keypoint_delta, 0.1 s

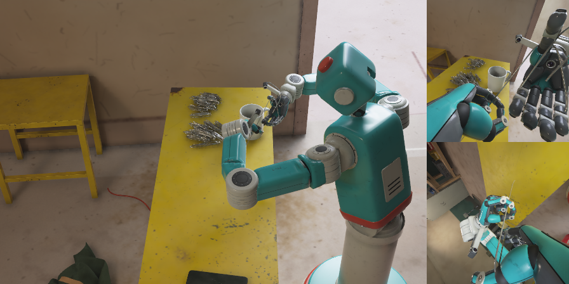R 127 1093 1414, -45 -59 -67, -21 80 -56, 61, tips 11 -2 82, 14 69 82, 3 69 82, -8 71 80, -18 68 67. L 112 1171 1415, 78 56 27, 45 -21 -87, 0, tips 10 -27 71, 13 -32 72, 4 -30 41, -7 -28 37, -14 -28 34. Camera 1857, -2 65 76, 100 2 0

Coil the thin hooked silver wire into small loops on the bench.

R500500500501496503499504498t500497500i501504498m500501500r500500500l498501500 L500500500t503490494i502509493m500500500r500500500l500500500
